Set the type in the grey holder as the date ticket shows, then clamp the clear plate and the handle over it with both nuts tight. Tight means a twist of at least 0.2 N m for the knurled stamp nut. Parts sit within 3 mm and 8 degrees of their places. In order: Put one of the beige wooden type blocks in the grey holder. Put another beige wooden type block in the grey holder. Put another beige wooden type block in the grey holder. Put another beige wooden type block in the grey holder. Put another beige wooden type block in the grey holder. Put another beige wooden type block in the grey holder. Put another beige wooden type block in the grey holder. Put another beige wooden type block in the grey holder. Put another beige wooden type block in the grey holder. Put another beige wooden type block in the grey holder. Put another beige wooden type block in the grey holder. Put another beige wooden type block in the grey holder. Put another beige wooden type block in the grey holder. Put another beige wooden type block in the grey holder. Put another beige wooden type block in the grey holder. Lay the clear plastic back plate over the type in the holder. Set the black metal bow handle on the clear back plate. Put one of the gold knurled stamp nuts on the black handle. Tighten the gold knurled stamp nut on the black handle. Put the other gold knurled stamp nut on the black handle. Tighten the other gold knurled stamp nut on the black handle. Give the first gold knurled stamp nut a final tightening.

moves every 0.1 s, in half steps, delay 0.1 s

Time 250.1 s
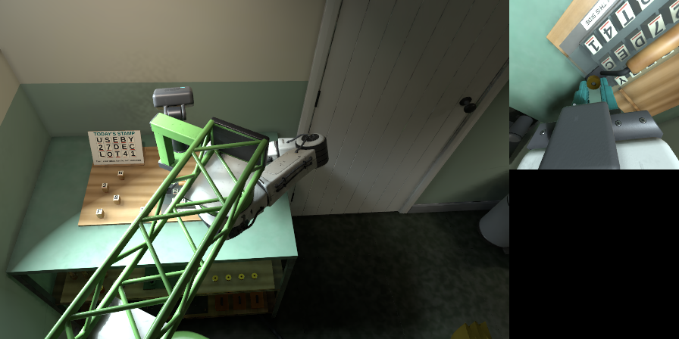C553 R478801456500600500419500559024e559722432

R503500492499620502500
R501500491500620500500e505554475
R501500491500620500490e502552475
R498500492500620500500e498558474
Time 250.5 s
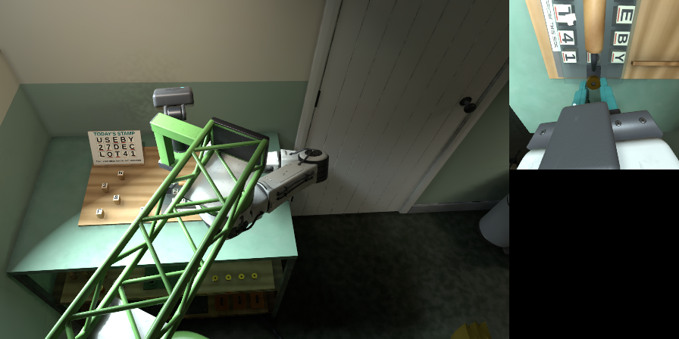C553 R479801454500600500494500600024e560734427

R497500491499620502500
R496500492499620502500
R494500494499612502510
R496500495499570502505e490534486
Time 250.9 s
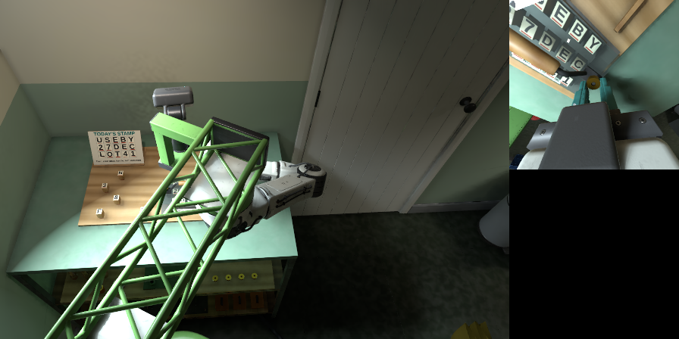C553 R479802453500600500566500575024e559744422

R498500499499516502500
R502500501500452500500
R504500505500406500500
R504498505500384500500
